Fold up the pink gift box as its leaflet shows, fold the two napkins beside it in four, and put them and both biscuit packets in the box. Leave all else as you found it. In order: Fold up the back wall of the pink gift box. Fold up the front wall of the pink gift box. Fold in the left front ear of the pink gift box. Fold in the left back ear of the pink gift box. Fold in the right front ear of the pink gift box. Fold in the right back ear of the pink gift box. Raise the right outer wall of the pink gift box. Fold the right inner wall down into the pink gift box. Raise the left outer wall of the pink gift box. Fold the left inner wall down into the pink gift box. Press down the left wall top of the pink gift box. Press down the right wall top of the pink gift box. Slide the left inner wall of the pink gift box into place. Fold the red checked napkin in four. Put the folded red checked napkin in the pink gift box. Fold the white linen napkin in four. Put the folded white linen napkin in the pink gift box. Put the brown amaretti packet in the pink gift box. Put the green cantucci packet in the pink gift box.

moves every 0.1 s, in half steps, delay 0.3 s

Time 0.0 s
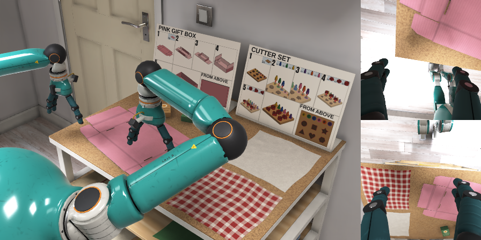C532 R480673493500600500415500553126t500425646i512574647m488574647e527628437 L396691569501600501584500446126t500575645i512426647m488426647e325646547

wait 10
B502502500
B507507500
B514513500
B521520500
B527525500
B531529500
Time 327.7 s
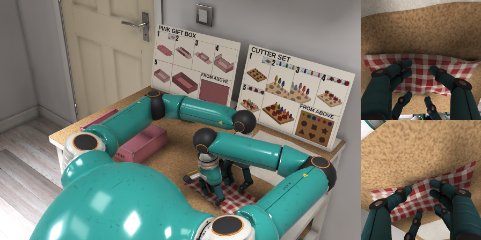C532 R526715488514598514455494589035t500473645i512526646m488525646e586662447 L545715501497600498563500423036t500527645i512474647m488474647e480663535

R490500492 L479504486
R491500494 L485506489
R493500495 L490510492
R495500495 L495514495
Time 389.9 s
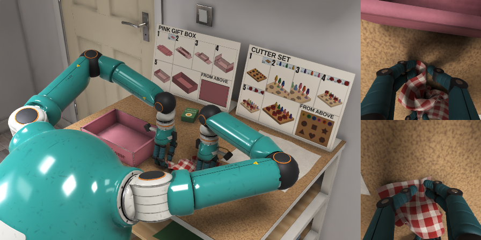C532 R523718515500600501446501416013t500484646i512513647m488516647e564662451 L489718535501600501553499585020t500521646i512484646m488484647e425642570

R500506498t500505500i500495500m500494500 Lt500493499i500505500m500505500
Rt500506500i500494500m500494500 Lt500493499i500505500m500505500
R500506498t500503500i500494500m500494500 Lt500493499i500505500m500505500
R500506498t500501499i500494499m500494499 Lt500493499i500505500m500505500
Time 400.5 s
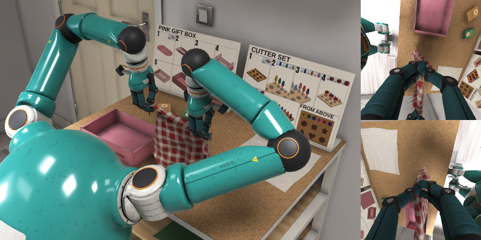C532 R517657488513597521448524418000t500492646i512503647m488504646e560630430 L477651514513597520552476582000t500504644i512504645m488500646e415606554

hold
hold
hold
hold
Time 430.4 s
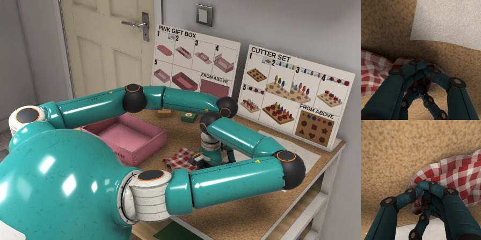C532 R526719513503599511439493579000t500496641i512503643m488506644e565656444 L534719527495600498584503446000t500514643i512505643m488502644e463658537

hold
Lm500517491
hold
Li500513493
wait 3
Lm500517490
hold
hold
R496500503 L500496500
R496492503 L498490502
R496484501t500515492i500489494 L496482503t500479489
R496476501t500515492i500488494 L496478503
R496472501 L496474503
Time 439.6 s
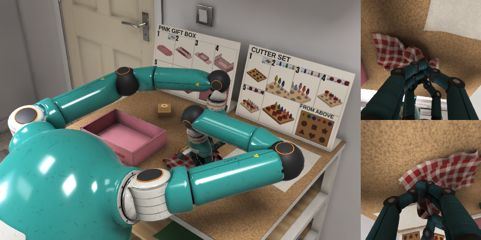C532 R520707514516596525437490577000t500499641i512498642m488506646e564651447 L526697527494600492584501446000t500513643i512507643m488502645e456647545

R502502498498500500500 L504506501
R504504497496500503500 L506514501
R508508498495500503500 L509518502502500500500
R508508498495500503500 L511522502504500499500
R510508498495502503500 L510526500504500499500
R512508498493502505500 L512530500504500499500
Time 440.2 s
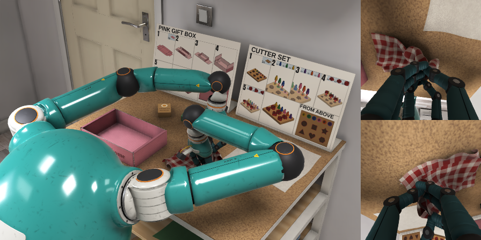C532 R520708513515596524437491577000t500499641i512498642m488506646e564651446 L527699527494600492584501446000t500513643i512507643m488502645e457648544

R512510498493500505500 L514534499506500499500
R512510498495500503500 L514536499
R511510496 L512536498
R511510496 L510534500
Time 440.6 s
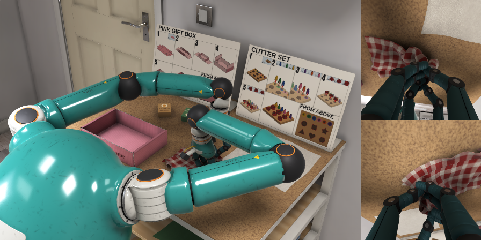C532 R522710513512597519438493578000t500499641i512498642m488506646e564652446 L529704528495600495584502446000t500513643i512507643m488502645e459650543

R509510496 L508530498
R508508498 L506524499
R506506499 L505520497m500517490
R504504499 L505516497t500480490
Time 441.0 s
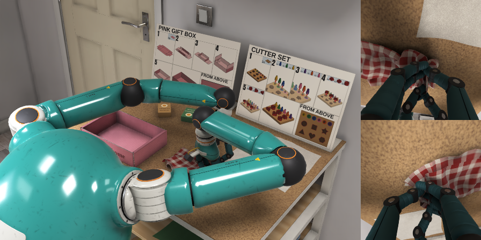C532 R524712512511598516438494578000t500499641i512498642m488506646e565653444 L532712527495600496584503446000t500513643i512507643m488502645e461654540

L504510499t500484493i500505496m500510494
L504502499t500494499i500491501m500496499
R500500500 L504500497t500503502i500480504m500484502
L505500497t500503502
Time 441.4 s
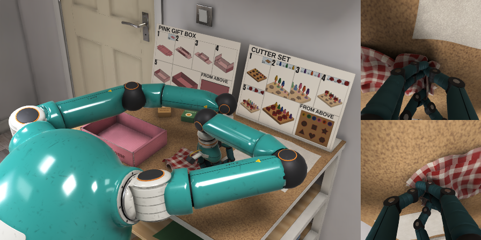C532 R526713512511598516438494578000t500499641i512498642m488506647e565653443 L534716527495600496584502446000t500513643i512507643m488502645e462657538

L505496497t500510503i500481503m500483502
L504492497t500504501i500492500m500493500
L504492497t500508500i500491500m500491500
L504492497t500503500i500497500m500498500
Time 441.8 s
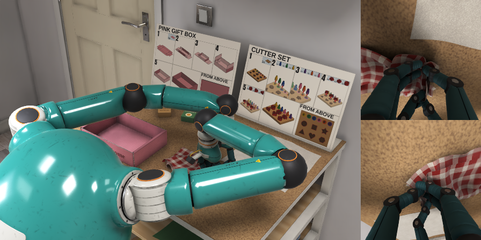C532 R526713512511598516438494578000t500499641i512498642m488506647e565653443 L534717527495600496584502446005t500513645i512492646m488490646e463657537

L504492497t500508500i500492500m500493500
R500500498 L504492499
R499502494 L504492499
R498504490 L502492500m500497500
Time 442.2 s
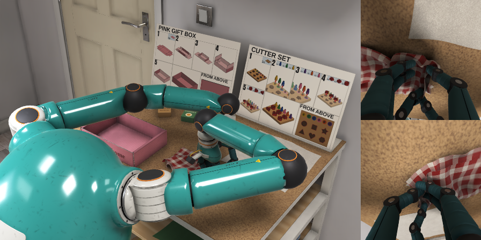C532 R526713512511598516438494578000t500499641i512498642m488506647e565653443 L535715526495600497584502446023t500520646i512481647m488480647e464657535

R497504484 L502488502
R494504479 L503484504t500501500i500499500
R494506479e501494484 L505484503
R494506479e501494485 L505486503
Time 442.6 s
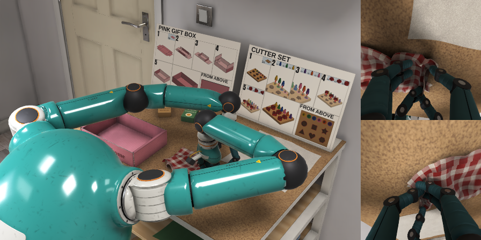C532 R526714510511598516438494578000t500499641i512498642m488506647e565653442 L536714526495600497584502446034t500526646i512475646m488475647e464656534

R496504482e501496485 L502488502
R497504486 L502490502
R498502492 L500494502
L500496500502500500500
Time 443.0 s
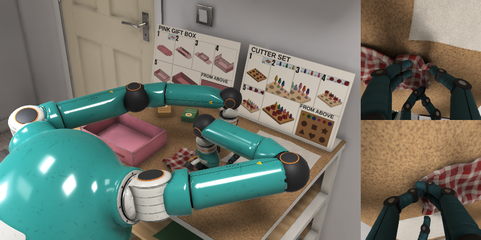C532 R525715506511598517438494578000t500499641i512498642m488506647e566653439 L537710526495600496584502446036t500527646i512475646m488474647e465654532

L500500500
hold
L500502500t500502500i500498500m500498500
L503508495
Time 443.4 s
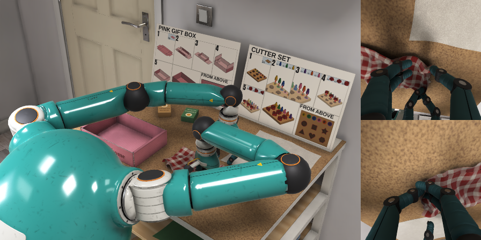C532 R524715504511598517438494578000t500499641i512498642m488506647e566652437 L537709527495600497584503446036t500527646i512474646m488474647e465654532

L504514491i500498500m500498500
L505520487
L507522484
L507522486
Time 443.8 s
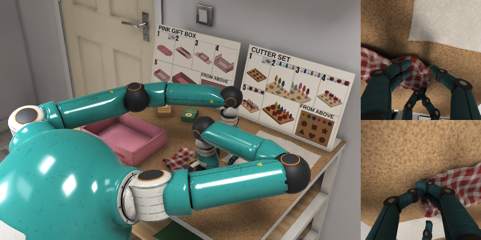C532 R524715504511598516438494578000t500499641i512498642m488506647e566652437 L537710526495600497584503446039t500528646i512473647m488473647e465654531

L506524489
L503526493
L502526498
L500522500
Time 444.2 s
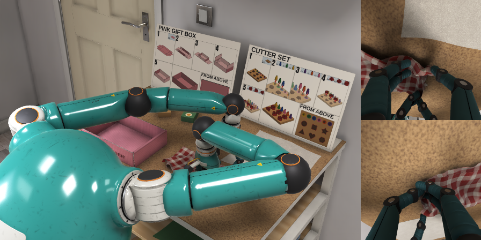C532 R524715504511598516438494578000t500499641i512498642m488506647e566652437 L539714523495600497584503446040t500529646i512472647m488472647e467656529

L500518500
L498514500t500501500
L498510500
L498506500t500502501
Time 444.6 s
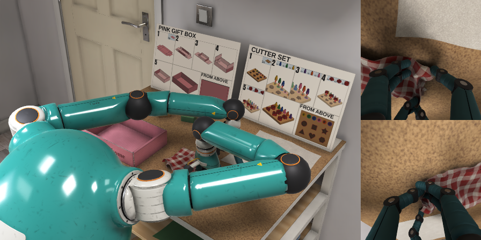C532 R524715504511598517438494578000t500499641i512498642m488506647e566652437 L539718522496600497584502446039t500528645i512472646m488472647e467659528

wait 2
L500506500
Li500500501
Lt500502501
hold
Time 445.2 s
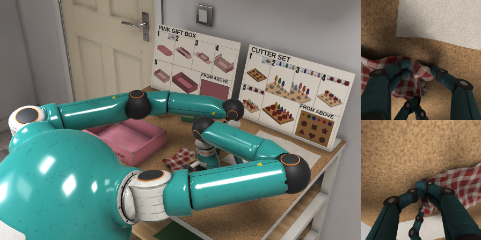C532 R524715504511598516438494578000t500499641i512498642m488506647e566652437 L539718522496600497584502446039t500528645i512472646m488472647e467659529

Lt500503501
Lt500496500i500506500m500505500
L498506500t500495500
L496504503m500505500
L495504503t500494500i500506500m500505500
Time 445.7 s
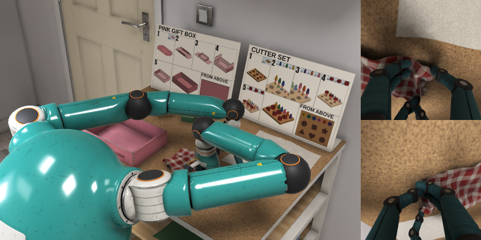C532 R524715504511598516438494578000t500499641i512498642m488506647e566652437 L539718523495600497584502446039t500528646i512472647m488472647e467659528

Li500506500m500505500
L493506504t500494500i500506500m500505500
L493504505t500493499i500506500m500505500
L493504505i500506500m500505500
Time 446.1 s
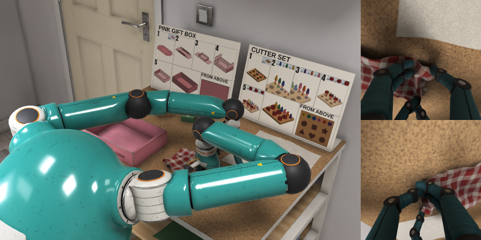C532 R524715504511598516438494578000t500499641i512498642m488506647e566652437 L539718523496600497584502446031t500526646i512479647m488479647e467659529

L493506505t500492499i500506500m500505500
L495504503t500494500i500506500m500505500
L496504503t500495500i500506500m500505500
L496504503t500494500i500506500m500506500
